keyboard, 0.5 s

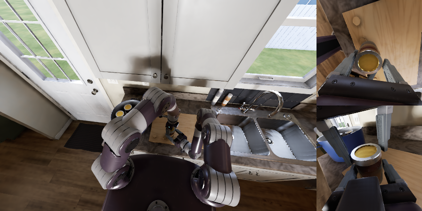R 103 791 355, -60 26 76, 79 0 62, 75. L 95 746 369, 0 100 0, 55 0 84, 80. Base. Camera 906, 0 78 62, 100 0 0

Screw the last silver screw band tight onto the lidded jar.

R> x25 L> q54
